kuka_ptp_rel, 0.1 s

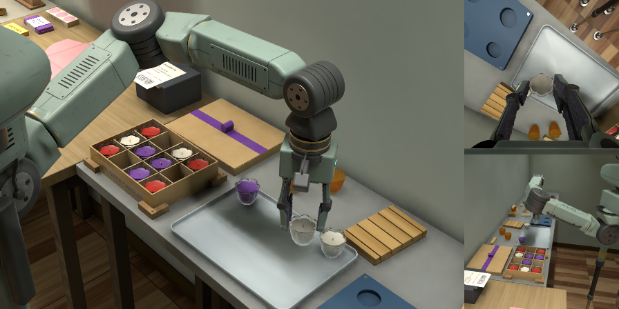R joints 5 110 84 100 69 92 58, 485 -420 114, 0 0 -100, -26 97 0, 45. Torso joints 588. Base. Camera -364 -751 877, 72 39 -58, 48 -88 0

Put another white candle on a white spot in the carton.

PTP_REL {A1 -3.91, A2 -0.27, A3 -1.96, A4 3.25, A5 -0.38, A6 0.61, A7 -0.75}
GRIP(43.3)
